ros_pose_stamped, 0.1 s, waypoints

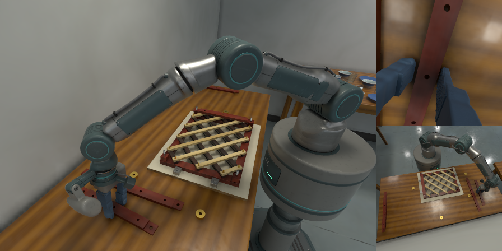R 738 228 13, 6 11 -99, 46 88 12, 37. Base. Camera 522 604 576, -3 -83 -56, -100 2 2
pose: {position: {x: 0.7381, y: 0.2284, z: 0.0133}, orientation: {x: 0.240, y: 0.969, z: 0.059, w: 0.015}}
gripper: {position: 0.0373}
base: {forward: 0.0000, left: 0.0000, turn_left: 0.000}

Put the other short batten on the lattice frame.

pose: {position: {x: 0.7381, y: 0.2286, z: 0.0123}, orientation: {x: 0.240, y: 0.969, z: 0.057, w: 0.010}}
gripper: {position: 0.0193}
base: {forward: -0.0002, left: -0.0003, turn_left: 0.000}
